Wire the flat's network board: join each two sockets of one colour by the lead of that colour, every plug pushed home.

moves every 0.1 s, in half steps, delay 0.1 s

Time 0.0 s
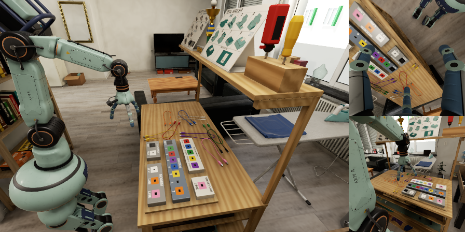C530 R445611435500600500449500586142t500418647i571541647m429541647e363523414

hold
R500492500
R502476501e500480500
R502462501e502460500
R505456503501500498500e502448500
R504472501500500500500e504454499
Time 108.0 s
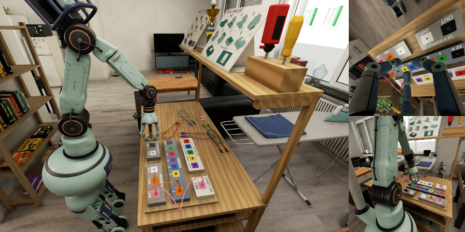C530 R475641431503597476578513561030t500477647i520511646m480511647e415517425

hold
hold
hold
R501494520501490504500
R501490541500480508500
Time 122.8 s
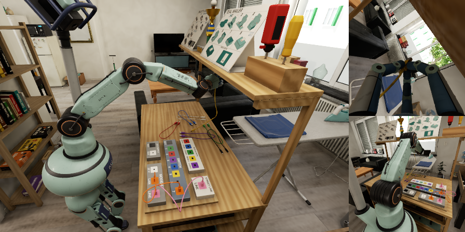C530 R578581499558500581571450450006t500487645i507504644m490506645e461550431

R522500402
R520500401
R519500403
R517502404
R515504404
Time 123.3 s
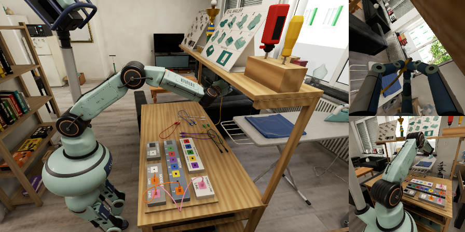C530 R583581472558500581571450450006t500487645i507504644m490506645e464552419

R514508402498500500500
R512512403497498503500
R510520403495498505500t499511495i499499500m512487491
R508526404491498506500t499511495
R505538408487496507500t499511494
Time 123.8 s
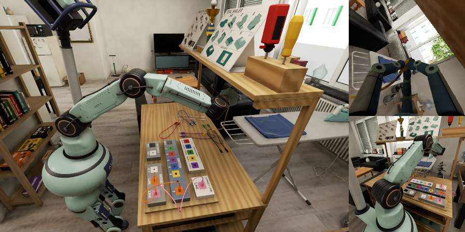C530 R586585448557505582573451452006t500487646i507504644m490506645e467558406

R499548418486494509500
R495564433482492512500
R488576449478490513500
R480586466473490517500
R475590479469488517500t499512494i498499499m512486490
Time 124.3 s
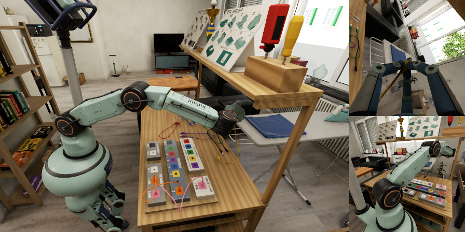C530 R584604429549527583582452468006t500487645i507504644m490507645e470568397

R465588490465484518500t499512494
R458586495459480520500t499513493i496497497m514485489
R449578500454478521500t499515492i494496496m515484487
R441572503450474522500t499515491i493496495m516483486
R436560509447472519500t499515491i494496496
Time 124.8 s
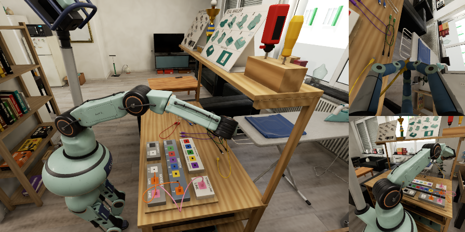C530 R572626427529561574592460497005t500487645i506503643m490506645e471568400

R433552512444472517500t499515492m516483487
R429542514444470513500t499514492i495497497m515484487
R430538516443470511500t499514492
R430538518442470507500t499515492m516483487
R430540518441472503500t499515492
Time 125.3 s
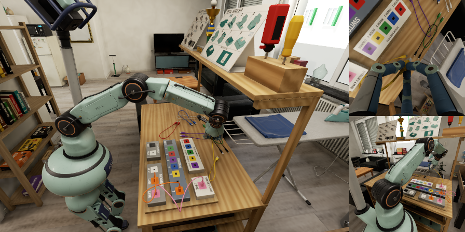C530 R553640429504592538591480537005t500487645i505503643m490506645e466556413

R432544518439472502500t499515492
R436548517440476500500t499515492i496497498m515483487
R446554517444480497500t499515492
R460558515450486495500t498515492
R475558514460490497500t498515492
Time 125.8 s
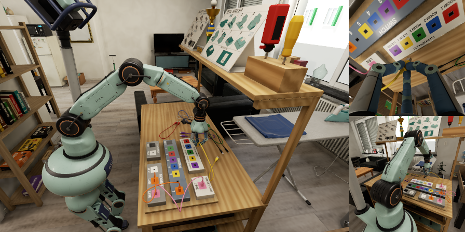C530 R537653431502599487580506560005t500487645i505503643m490506645e460549429

R484554512472494496500t498515492i496498498
R489542507483498498500t499513494i499500500m513485489
R493530504491500498500t499510495i502501501m511487491
R497518503496500499500t499511494
Rt499512494
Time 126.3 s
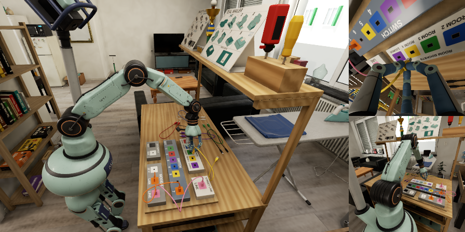C530 R534665433506595468578516561006t500487646i507504644m490506645e462553435

R500502500t499511494
Rt499511494i499500500
hold
hold
R500502500
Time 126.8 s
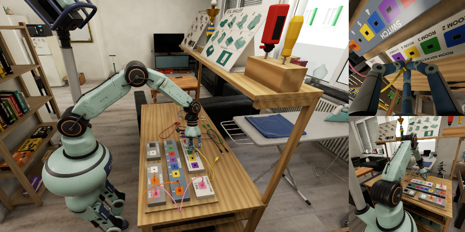C530 R534665433506595468578516561006t500487645i507504644m490507645e462554435

R500506500500504502500
R501510498499506502500
R501512498499506502500
R501512498500506500500
R501510498500506500500
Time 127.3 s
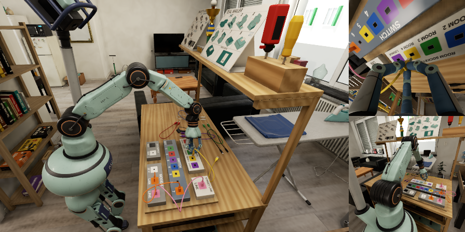C530 R534668432503594467580517558006t500487645i507504644m490507645e464556435

R501510498500504500500
R502512500
R500512500500502500500
R500510500
R500510500
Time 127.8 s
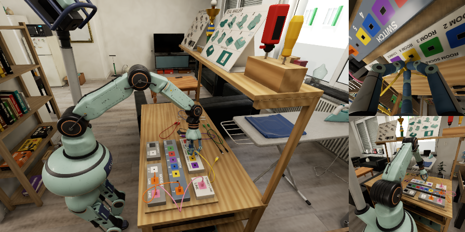C530 R534671432502594467582517555006t500487645i507504644m490507645e465558435

R500510500
R500508500
R500506500
R500506500
R500508500t499511494i499499499
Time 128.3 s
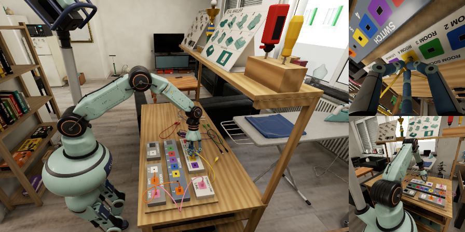C530 R534673432502594467582517555006t500487645i507504644m490507645e466560435

R500508498
R500508498t499512494i497498498m512486490
R500500500t499514493i494497497m514485489
Rt499515492i493496496m515484488
Rt499515492
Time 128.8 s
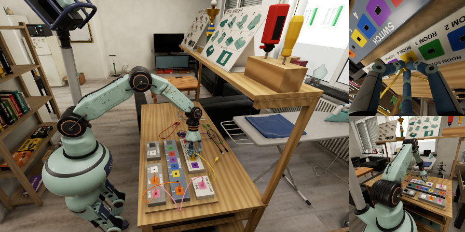C530 R534673432502594467582517555006t500487645i507504643m490506645e466560435

Rt499515492
Rt499514492
Rt499514492
Rt499514493i495497497m514485489
R500504500t499516492i492496495m516483487
R500506502t499516491i491495494m517483486
R499508504502500500500t499518490i490495494m518482485
R499510506504500501500t499520488i488493492m521481482
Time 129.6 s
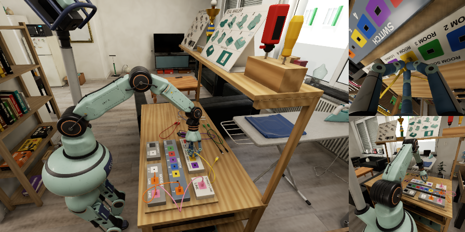C530 R534674433502595468582517555005t500487645i506503643m490506645e466560436

R500508508506498501500t499522486i486492490m523480479
R498506509t499523486i486492490m524479478
R499506506t499523486
R499508506502500501500t498523486
Rt498522486i488493491
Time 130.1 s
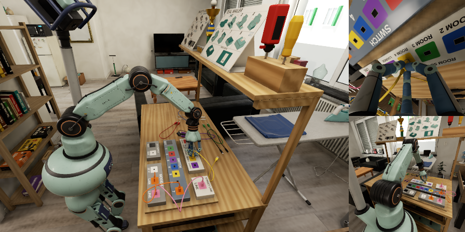C530 R534674434502596471581516556003t500487645i503502642m490506645e466560436

Rt498522486
R500508502502500500500t498522486i489494492
Rt498522487m523479478
Rt498521487
Rt498521487m523479479
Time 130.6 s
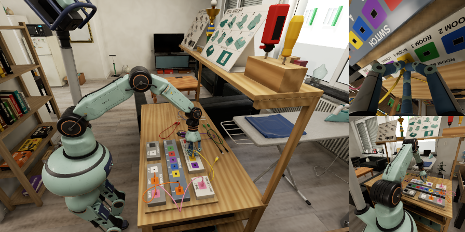C530 R534675434502596471581515557003t500487645i503502642m490506645e466560436

Rt498525484i487493491m526477475
R500512502t498526482i486492489m528476472
R500514502t498527482
R500514502t498525484m527476473
R500516502t498525484m526477475
Rt498525484i487492490m526477474
R500512502t498525484m527476473
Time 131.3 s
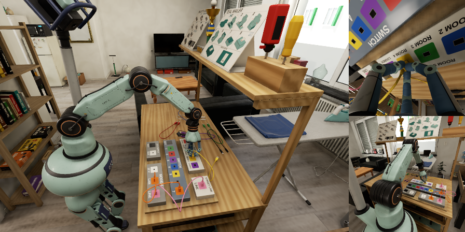C530 R534676434502596471581515557003t500487645i503502642m490506644e467561436

R500512502t498525483i487493490m528476471
R500514502t498525484m527476473
R500516500t498525484i487493491m526476474
R500518500t498525483i488493491
Rt500524485i479488481m529483476
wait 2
R502504500t500513493i489494492m515490490
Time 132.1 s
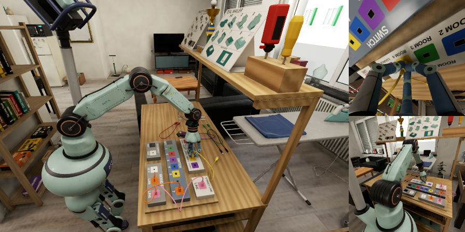C530 R534676434503596471581515557002t500487645i502502641m491507644e467561436

R502508500t500499500i501500500m500499500
R502506500t500498500i502501500m497500500
R500500500t500496500i504502501m496501500
R500488500t500494501i511506503m493502501
R500478500t500492501i513507504m491503502
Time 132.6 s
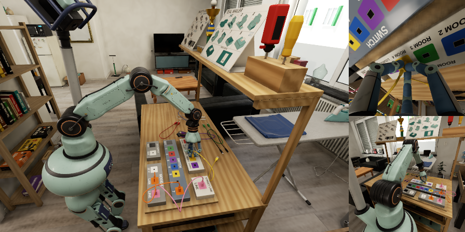C530 R534676434502596471581515557009t500483645i505503641m488508645e466560435

R501466498501500496500t500495501i511507504
R505456497504502493500i507504503m496502501
R514446491513508493500
R525444484525516494500i502501501
R534454480538522495500
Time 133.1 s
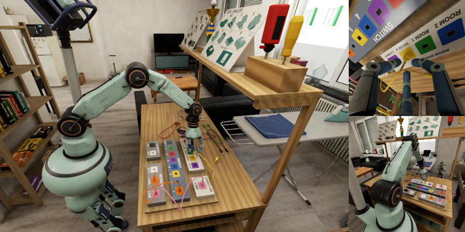C530 R536664433506597478584507554028t500477646i518510646m480511646e462552431

R540466476547524497500i501501500
R542478476552524496500
R542488476554524494500
R542498476554522492500
R540504478553522490500
